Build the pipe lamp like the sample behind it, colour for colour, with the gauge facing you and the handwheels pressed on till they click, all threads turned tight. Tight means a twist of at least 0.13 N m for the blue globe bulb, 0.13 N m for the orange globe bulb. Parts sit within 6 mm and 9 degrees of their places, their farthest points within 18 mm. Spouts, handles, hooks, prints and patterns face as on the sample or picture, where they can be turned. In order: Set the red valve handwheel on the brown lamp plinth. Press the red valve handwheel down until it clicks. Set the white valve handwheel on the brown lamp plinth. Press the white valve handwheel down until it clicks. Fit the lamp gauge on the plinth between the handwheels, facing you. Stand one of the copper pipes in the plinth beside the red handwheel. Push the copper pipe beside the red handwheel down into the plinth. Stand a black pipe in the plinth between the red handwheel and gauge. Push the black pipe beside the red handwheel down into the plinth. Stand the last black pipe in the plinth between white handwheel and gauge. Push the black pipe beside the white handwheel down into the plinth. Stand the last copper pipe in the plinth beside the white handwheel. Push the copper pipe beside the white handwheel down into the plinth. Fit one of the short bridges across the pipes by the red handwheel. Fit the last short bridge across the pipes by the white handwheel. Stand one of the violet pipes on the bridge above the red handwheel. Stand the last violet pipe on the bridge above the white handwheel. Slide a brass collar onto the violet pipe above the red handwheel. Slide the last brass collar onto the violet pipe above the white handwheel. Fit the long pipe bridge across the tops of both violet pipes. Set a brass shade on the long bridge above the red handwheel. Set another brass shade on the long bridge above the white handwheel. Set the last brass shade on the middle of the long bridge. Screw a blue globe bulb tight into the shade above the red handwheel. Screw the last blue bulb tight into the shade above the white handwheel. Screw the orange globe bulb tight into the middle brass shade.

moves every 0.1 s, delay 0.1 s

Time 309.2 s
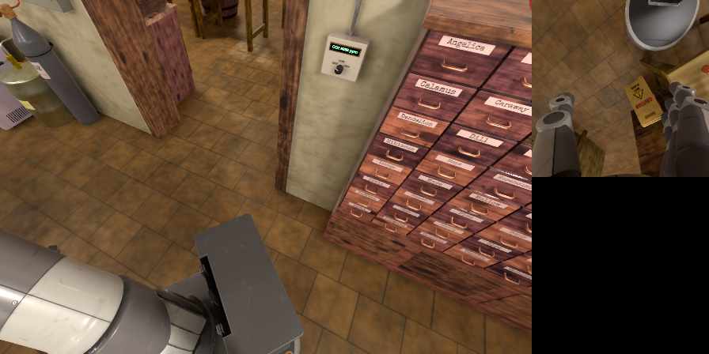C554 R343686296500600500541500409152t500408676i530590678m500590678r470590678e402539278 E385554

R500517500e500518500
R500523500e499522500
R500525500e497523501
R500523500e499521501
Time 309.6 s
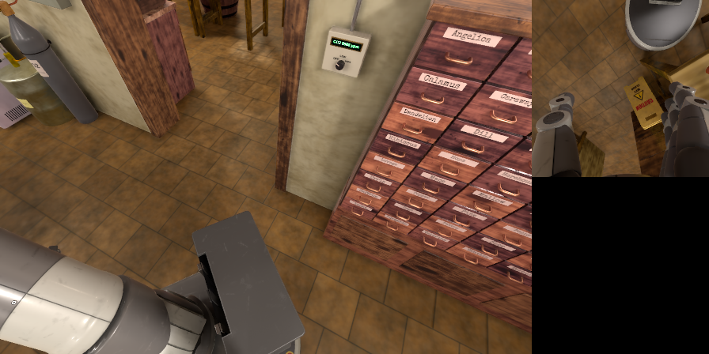C554 R343687296500600500541500409152t500408676i530590678m500590678r470590678e401539279 E385554

R500520500e500520500
R500518500e501519500
R500517500e502518499
R500513500e504516498
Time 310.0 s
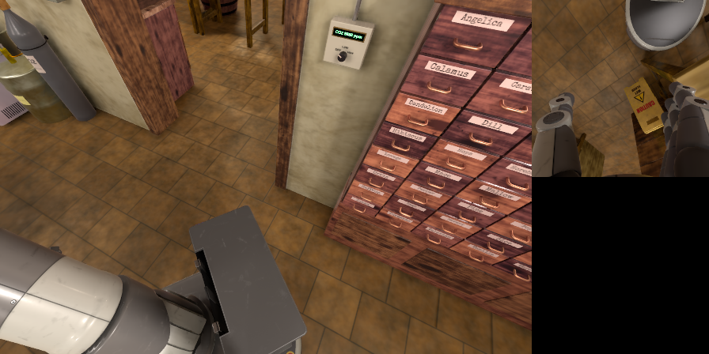C554 R343687296500600500541500409152t500408676i530590678m500590678r470590678e401540279 E385554

Re504508499
hold
hold
hold
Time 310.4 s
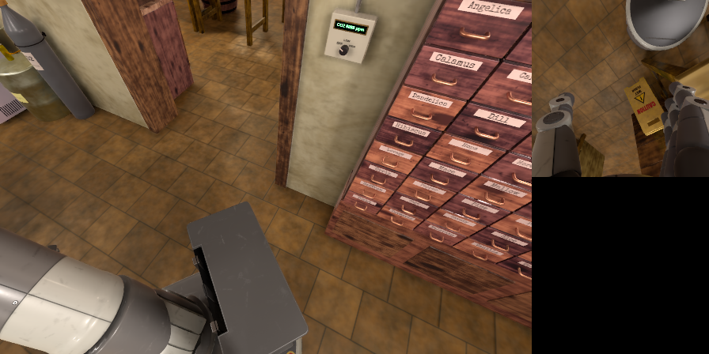C554 R343685296500600500541500409152t500408676i530590678m500590678r470590678e402539278 E385554

hold
E502500
E512500
E530500
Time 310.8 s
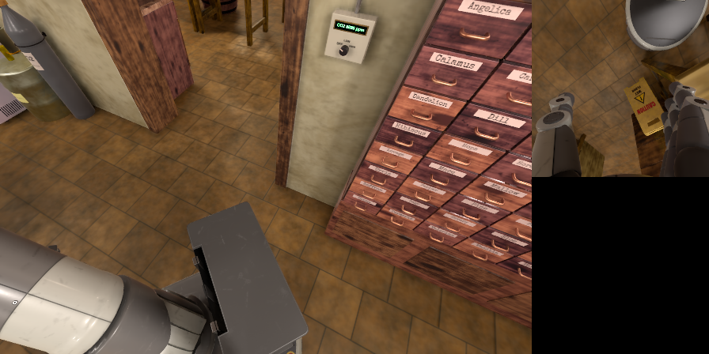C554 R344686296500600500541500409152t500408676i530590678m500590678r470590678e402539279 E385554

E553501
E577501
E601501
E622501
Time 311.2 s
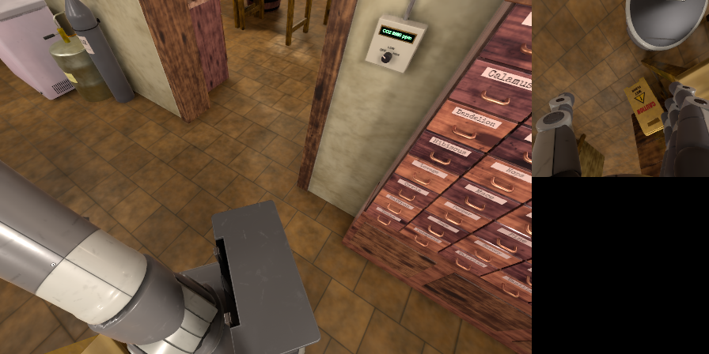C554 R358686325500600500522500403152t500408676i530590678m500590678r470590678e412539297 E397554

E641501
E656501
E667501
E674501
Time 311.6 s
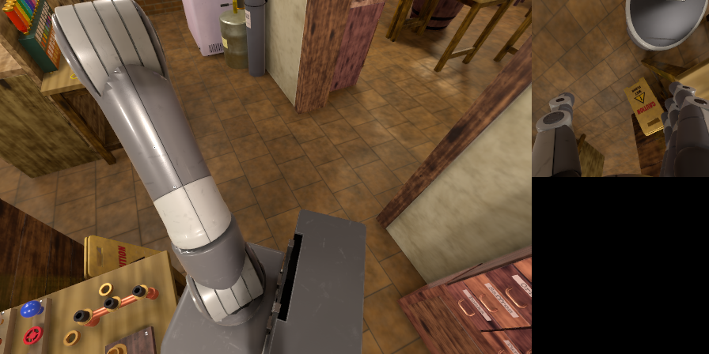C554 R446686394500600500456500410152t500408676i530590678m500590678r470590678e470539338 E436555

E676501
E675501
E669501
E659501
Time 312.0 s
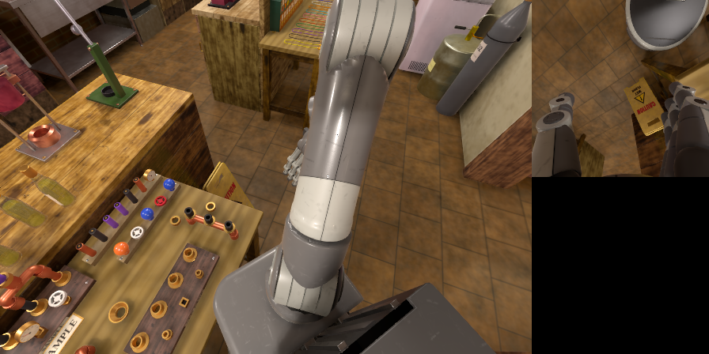C554 R558686392500600500409500458152t500408676i530590678m500590678r470590678e541539333 E475555

E646501
E629501
E608501
E585500
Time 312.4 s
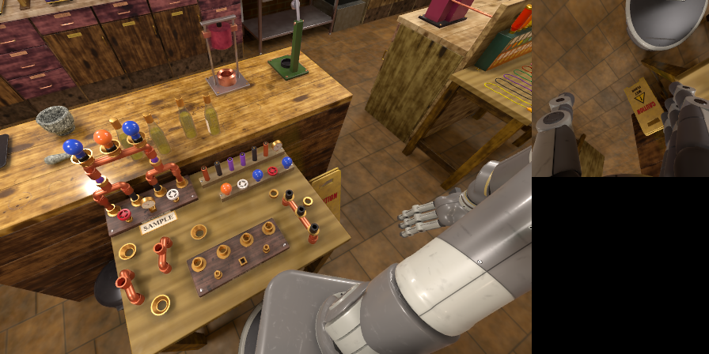C555 R642685321500600500403500524152t500408676i530590678m500590678r470590678e592538286 E513555

E560500
hold
hold
hold
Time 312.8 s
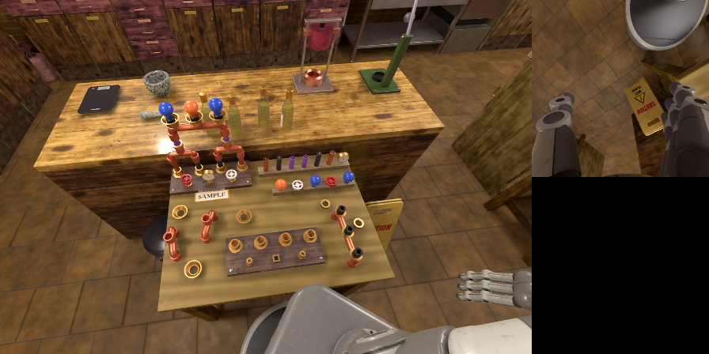C555 R661685273500600500415500553152t500408676i530590678m500590678r470590678e603538255 E531555

hold
hold
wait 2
R498496503500502500500t500504500i500496500m500496500r500496500
R495493507500505500500t500512500i500488500m500488500r500488500
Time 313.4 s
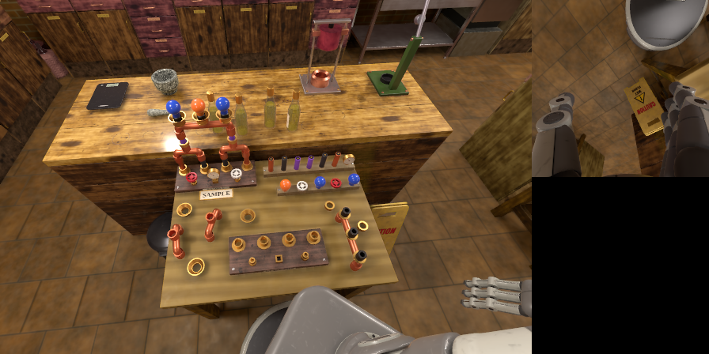C555 R662685271500600500416500554152t500408676i530590678m500590678r470590678e603538253 E532555

R489493516500507500500
R482495527500508500500t500510499i500490499m500490499r500490499
R476498536500507500500t500508499i500490499m500490499r500490499
R472502540500506500500t500507500i500489500m500489500r500489500
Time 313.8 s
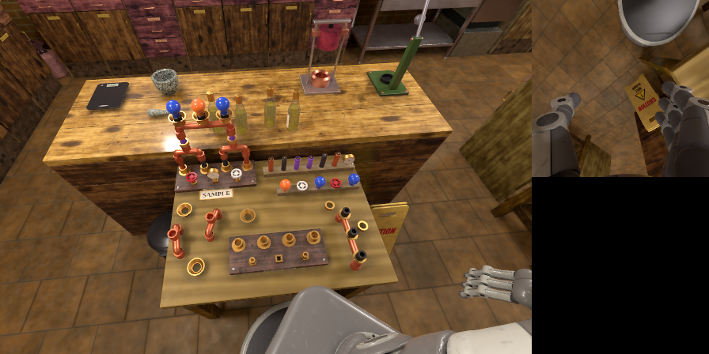C555 R656683280500600500422500563131t500421676i530576678m500576678r470576678e597536259 E532555

R472504542500506500500t500506500i500488500m500488500r500488500
R471505542500506501500t500507500i500488500m500487500r500487500
R471506543500507501500t500507500i500488500m500488500r500488500
R471506543501507500500t500508499i500488500m500488500r500488500
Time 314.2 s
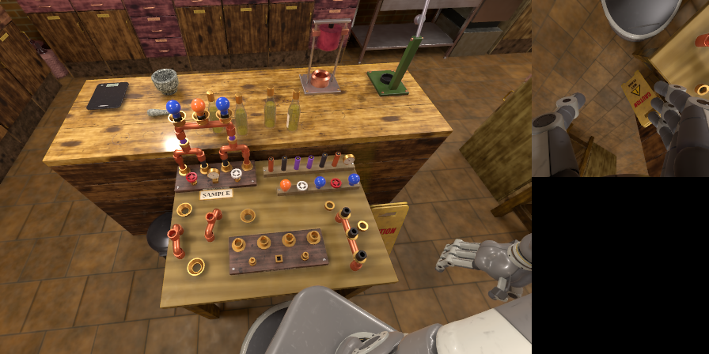C555 R645684296500600500428500569111t500428676i530563678m500562678r470562678e594536266 E532555

R471506542501507500500t500509499i500488500m500488500r500488500
R471506542500508500500t500510500i500488500m500488500r500488500
R471506542500508500500t500511500i500488500m500489500r500489500
R471506542501508501500t500511500i500495500m500495500r500495500
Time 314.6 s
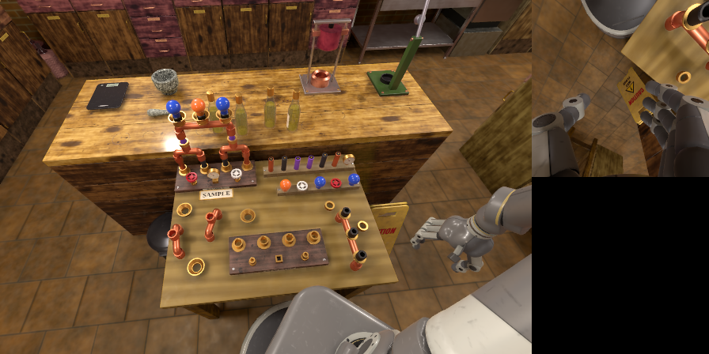C555 R630687318500600500438500579084t500438676i530546678m500546678r470546678e587538280 E532555

R471506542501508501500t500511500i500495500m500496500r500496500e486508526
R472506542501507500500t500511500
R471506543501507500500t500507500i500499500m500499500r500499500
R471506542500508500500t500507499i500495499m500495499r500495499
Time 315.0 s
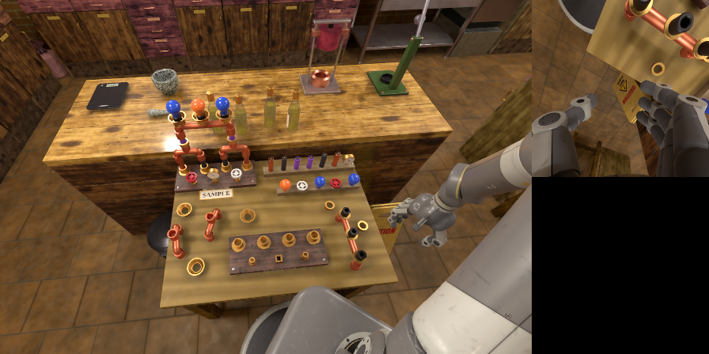C555 R617690337500600500448499586067t500451676i530541678m500541678r470541678e581542292 E532555

R472506542500508500500t500503500i500499500m500499500r500499500
R471506542501507500500t500503500i500498500m500498500r500498500
R471506542501508500500t500514498i500494499m500494499r500494499
R472506542501508500500t500503500i500501500m500501500r500501500
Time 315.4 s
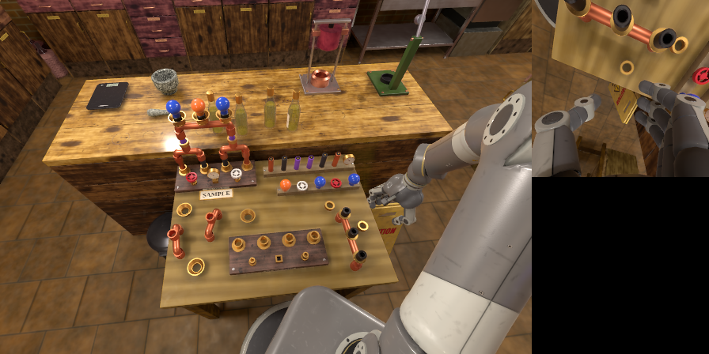C555 R606693354500600500458500591061t500455676i530539678m500539678r470539678e575546300 E532555

R472506542501507500500
R471506542501507500500
R471507542501507500500
R472509542501506500500
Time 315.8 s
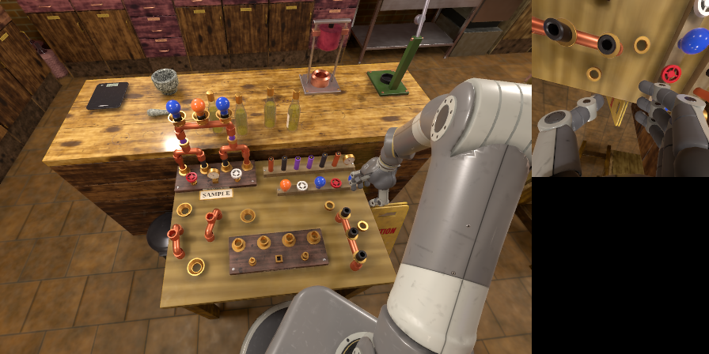C555 R592696375500600501471499596057t500459676i530539678m500540678r470540678e565556313 E532555

R473512541501507500500e480525523
R473515539501508500500
R477519532501508500500
R484522523501508500500
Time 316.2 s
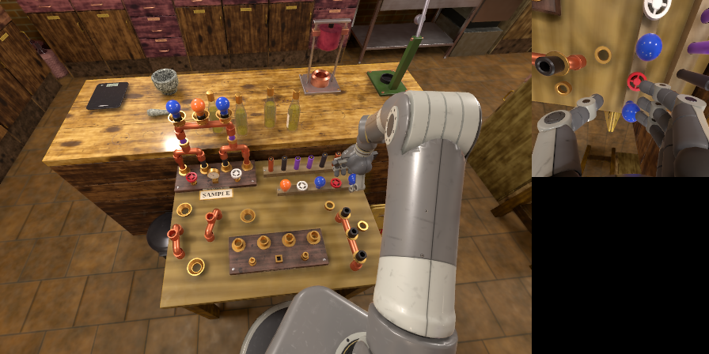C555 R580702393500600501482499598058t500458676i530539678m500540678r470540678e557568323 E532555

R492518512501506501500
R498512504501504501500
R500506501501502500500
hold
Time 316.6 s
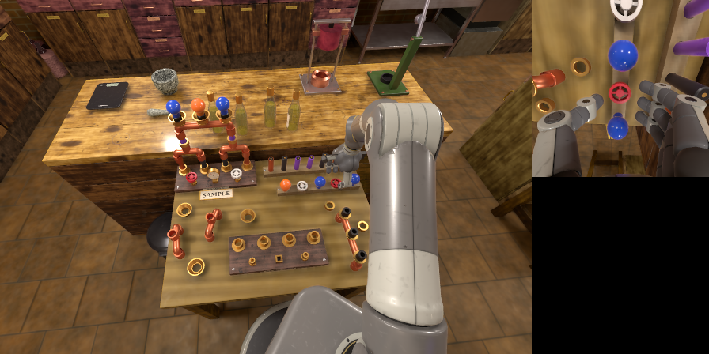C555 R576708398499600501490499599058t500458676i530539678m500540678r470540678e556573326 E532555

hold
hold
hold
R500504499
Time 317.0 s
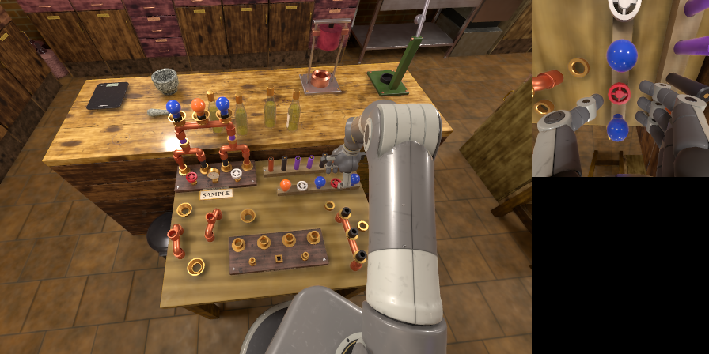C555 R576709398500600502491498600058t500458676i530539678m500540678r470540678e556574327 E532555

R501510499
R501514499
R501516500
R500514500
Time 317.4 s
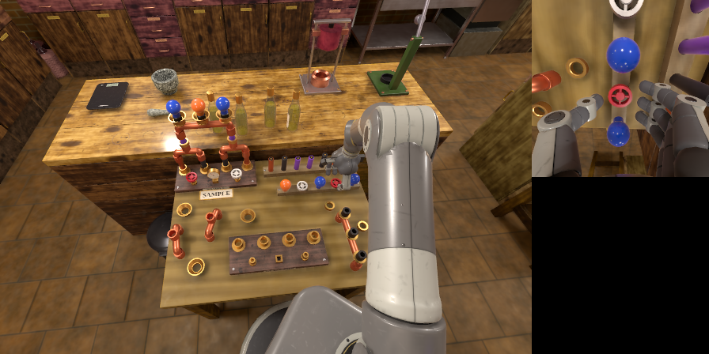C555 R577713398500600501490499600058t500458676i530539678m500540678r470540678e556576328 E532555

R500510500
R500505500
hold
hold
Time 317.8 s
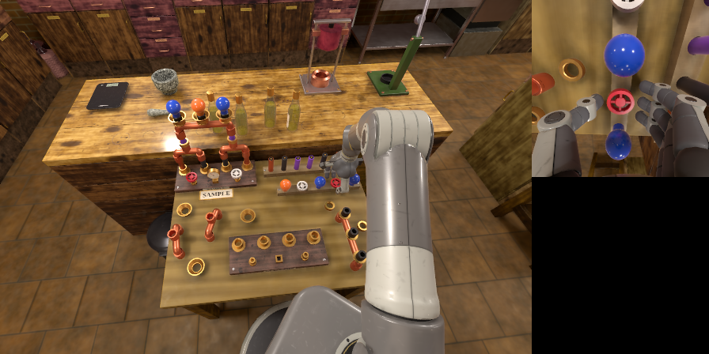C555 R577718398500600501490499600058t500458676i530539678m500540678r470540678e557579329 E532555

hold
Rt500505500i500496500m500492500r500492500
R500499500m500490500r500490500
Ri500495500m500495500r500495500
R499501499t500505500i500496500m500496500r500496500
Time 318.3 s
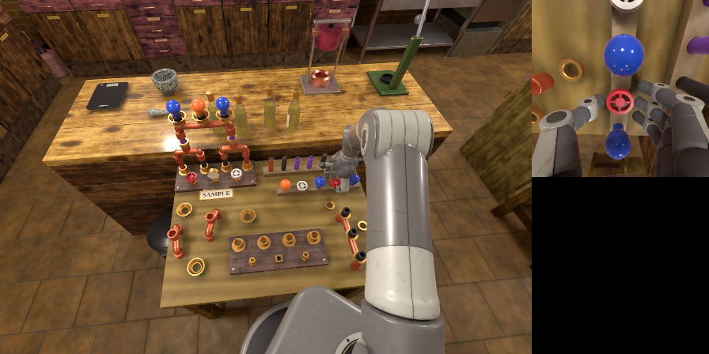C555 R577717398500600502490498600047t500462676i530536678m500533678r470533678e557579329 E532555

Rt500505500i500496500
R500499500t500501500i500501500m500501500r500501500
R500494500t500510497i500496499m500495499r500496499
R500488500t500521494i500490498m500488497r500490498
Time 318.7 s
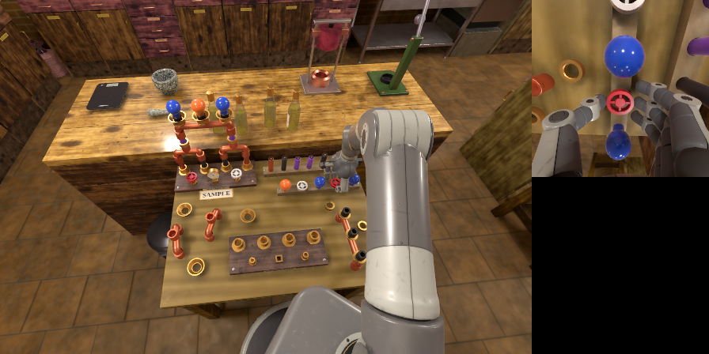C555 R576717398500600502490498600045t500465676i530534678m500533678r470532678e557579329 E532555

R499477499t500527491i500486497m500483496r500486497
R497467497t500521493i500491498r500491498
R489462489t500516495i500494499r500494499
R480464480t500507498i500500501m500481496r500500501
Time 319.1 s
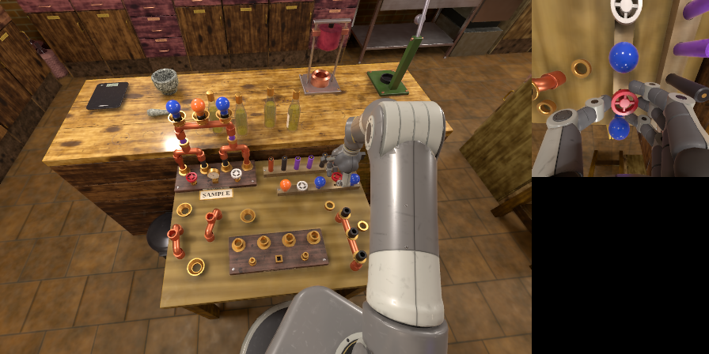C555 R575706397500600502490498600040t500474674i530521675m500538679r470519675e556572326 E532555

R471472473t500503500i500503502m500483497r500503502
R465482468t500501501i500506502m500485498r500505502
R462491465t500500501m500487497r500505501
R462497464t500501500i500505501m500489498r500504501e477480482
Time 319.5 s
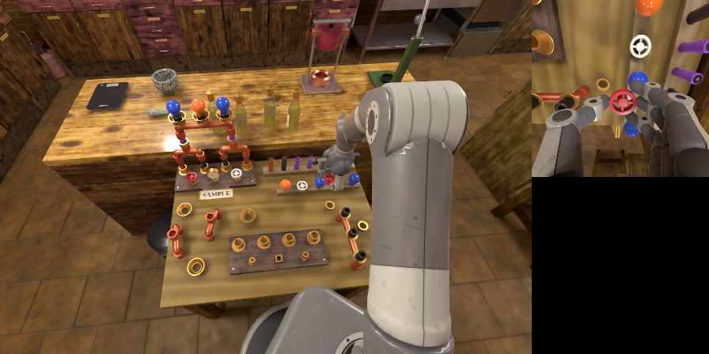C555 R561695384500600502490498600042t500470676i530524677m500535679r470522677e549556316 E532555

R463500464t500501500m500491498r500503501e477483484
R463501464t500501499r500503500
R462502464i500502500r500502500
R462502464t500502499m500493499r500502500
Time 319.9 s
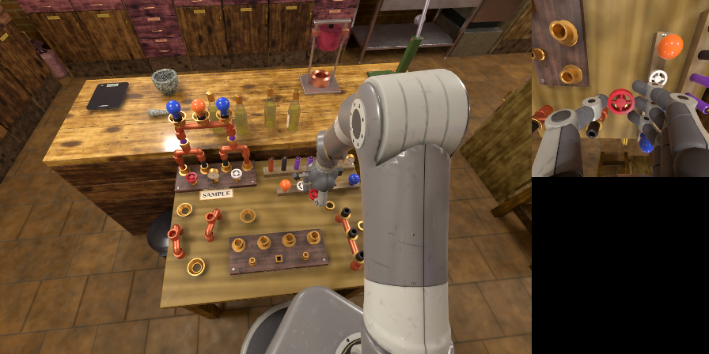C555 R542695366500600502490498600043t500466676i530528678m500533679r470526678e537547306 E532555

R462501465m500494499
R462501464
R462502464t500502499i500501500m500495499
R462502464
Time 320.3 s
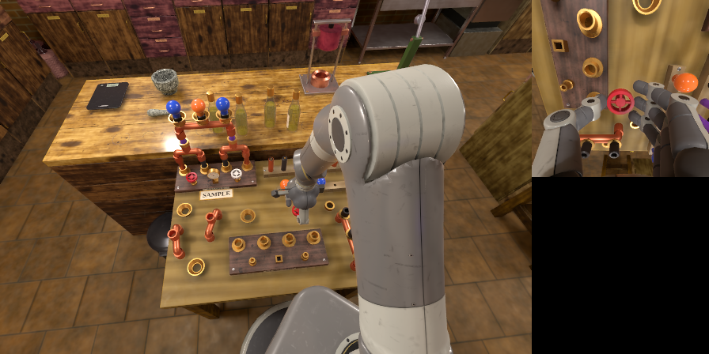C555 R527696352500600502490498600043t500466676i530529678m500532679r470527678e530543300 E532555

R462501465
R463501465t500505499i500499500m500493498r500499500
R462502464t500508499i500497500m500492498r500498500
R462502464t500509498m500491498
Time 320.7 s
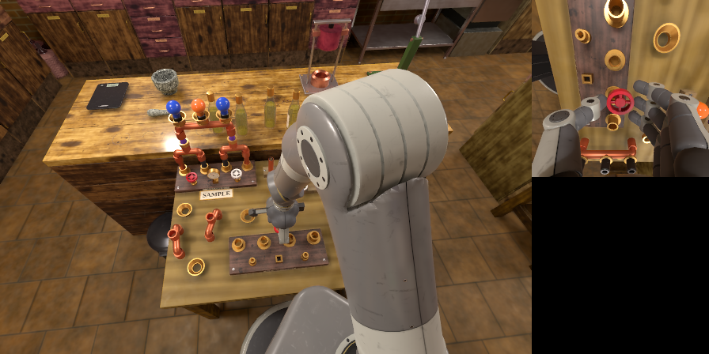C555 R510697336500600502491498600043t500466676i530529678m500532679r470527678e521540292 E532555

R462503465t500508499m500492499
R464505465499500501500t500505499i500501500m500493499
R468507469t500503499r500501500
R474509476m500493498
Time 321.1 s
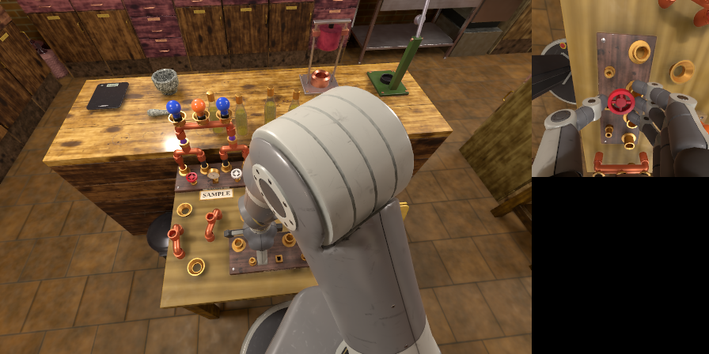C555 R494699321500600501491499600042t500467676i530528678m500533679r470525678e511539284 E532555

R484510485t500502499i500501500r500502500
R492509492i500501500
Rt500502500m500495499
Rt500503500m500495499
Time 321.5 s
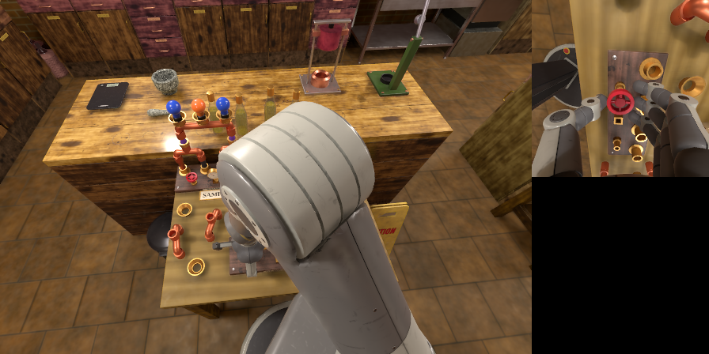C555 R487703315500600501491499600043t500466676i530529678m500532679r470527678e505541282 E532555

R500500500500500500500t500505499m500493498r500499500
Ri500499500
Rm500494499
R501500500t500504499i500500501
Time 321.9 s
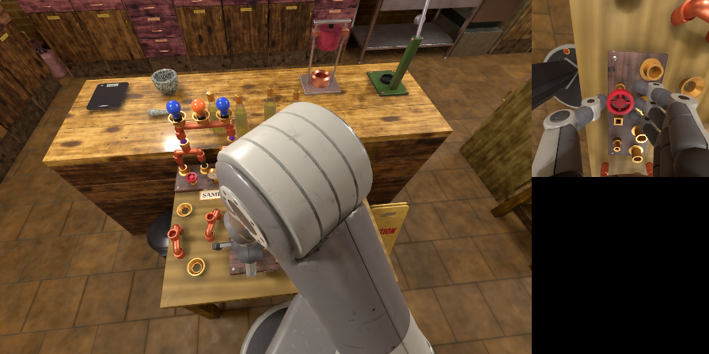C555 R487703315500600501491499600042t500466676i530529678m500532678r470526678e505542282 E532555

R501503500501500500500i500501500m500495499r500501500
R501507500t500503500
R501509500501500500500
R501509500
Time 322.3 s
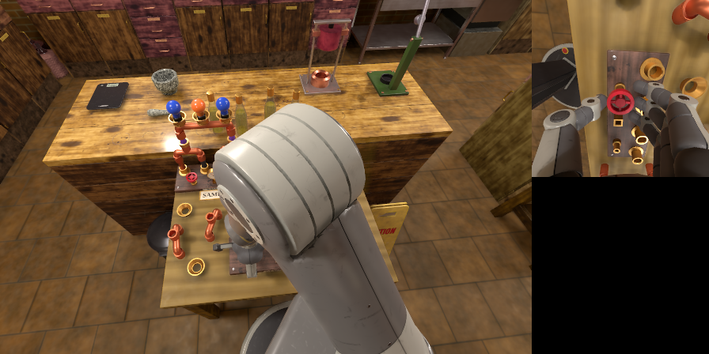C555 R487706315500600502491498600043t500466676i530529678m500532679r470527678e503543284 E532555

R501508500t500503499m500495499
R500508500
R500508500
R500507500
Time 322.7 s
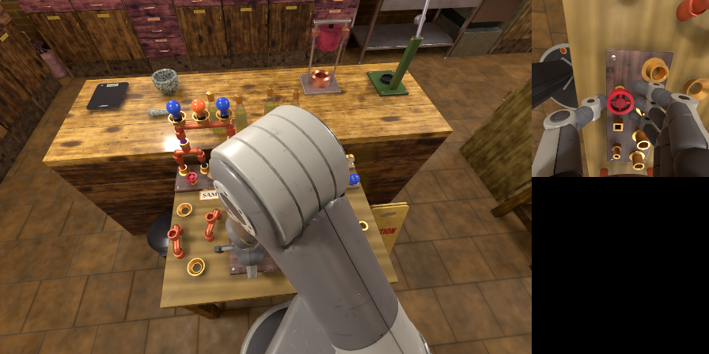C555 R487709315500600503491497600043t500466676i530529678m500532679r470527678e502545286 E532555

R500504500
Rt500504499
Rm500494499
Rt500505499i500499500m500493499r500499500
Rt500504499m500495499
Rt500501500i500499500m500499500r500499500
Rt500499500i500501500m500501500r500501500
Rt500498500i500503500m500502500r500503500
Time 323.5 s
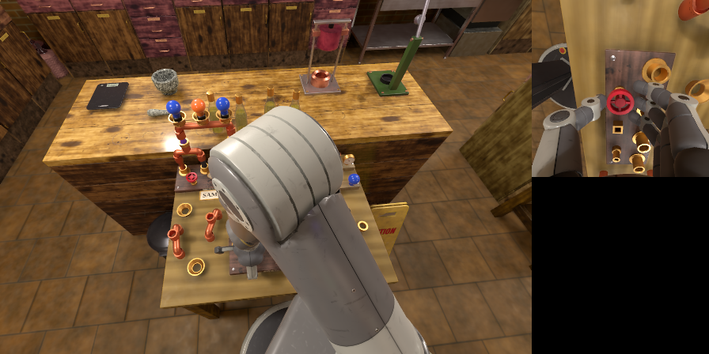C555 R487710315500600503491497600044t500465676i530529678m500533679r470526678e501547288 E532555

Rt500496500i500505500m500504500r500505500
Rt500495500i500506500m500505500r500506500
Rt500495499i500507500m500505499r500509500
hold
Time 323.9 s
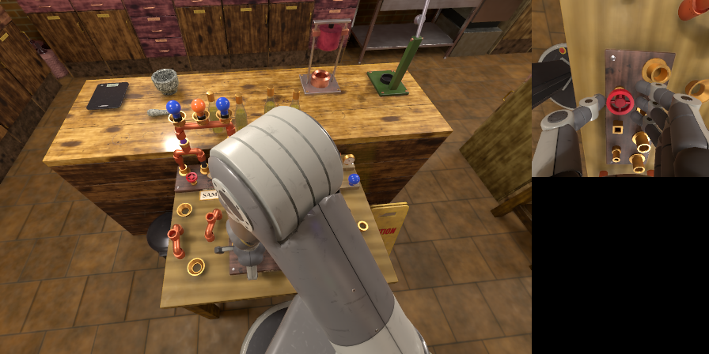C555 R487710315500600503491497600053t500461676i530535678m500538679r470533678e501547288 E532555

Rt500499500
Rr500502500
hold
Rm500499500
hold
R501496500
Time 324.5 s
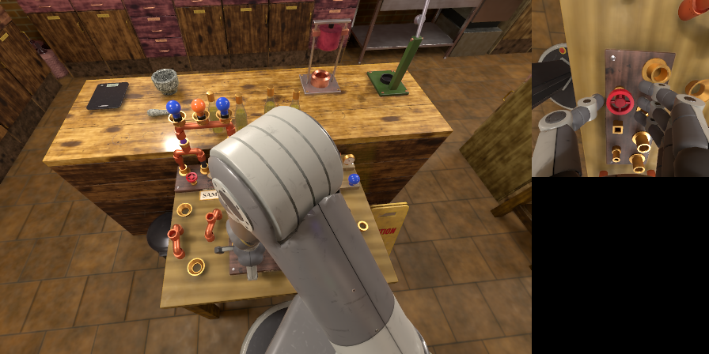C555 R487710315500600503491497600056t500460676i530538678m500539678r470538678e501547288 E532555

R501492501
R500487505499500500500
R499484511
R498490520499500499500e502499499
